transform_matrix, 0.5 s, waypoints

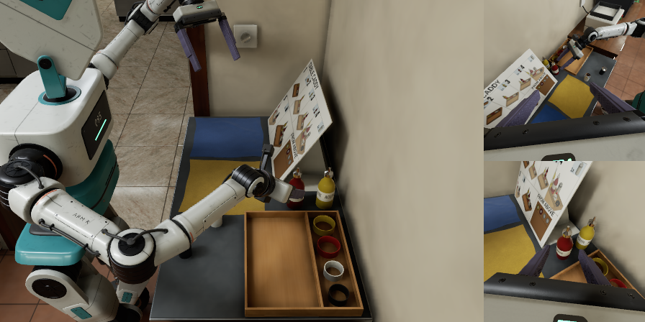R 652 -26 103, 45 62 -64, 80 -60 0, 74. L 449 204 388, 38 -52 -76, -77 -64 5, 128. Base. Camera 534 -893 885, -1 79 -62, 100 1 -1
right matrix: 0.385 0.803 0.455 0.652 0.515 -0.596 0.617 -0.026 0.766 -0.003 -0.643 0.103; gripper: 0.074
left matrix: 0.515 -0.766 0.385 0.449 -0.567 -0.641 -0.517 0.204 0.643 0.048 -0.765 0.388; gripper: 0.128
base: 0.000 0.000 0.000

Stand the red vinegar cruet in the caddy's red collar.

right matrix: 0.383 0.800 0.462 0.683 0.514 -0.600 0.613 0.014 0.768 0.003 -0.641 0.061
